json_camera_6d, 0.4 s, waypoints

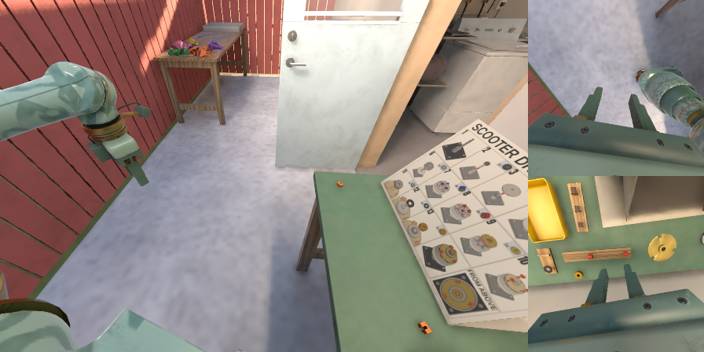R 658 152 279, -2 72 70, -3 -70 72, 29. L -318 -3 491, 0 71 71, 76 46 -46, 48. Base. Camera 522, 0 -72 -70
{"right": {"position": [0.658, 0.152, 0.279], "rotation": [-1.000, 0.007, -0.029, -0.026, -0.698, 0.715], "gripper": 0.029}, "left": {"position": [-0.318, -0.003, 0.491], "rotation": [0.650, -0.534, 0.541, 0.760, 0.460, -0.459], "gripper": 0.048}, "base": [0.000, 0.000, 0.000]}

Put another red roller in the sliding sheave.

{"right": {"position": [0.685, 0.214, 0.378], "rotation": [-0.992, -0.087, 0.087, 0.123, -0.700, 0.704], "gripper": 0.029}, "left": {"position": [-0.318, -0.003, 0.490], "rotation": [0.649, -0.535, 0.541, 0.760, 0.460, -0.459], "gripper": 0.048}, "base": [0.000, 0.000, 0.000]}
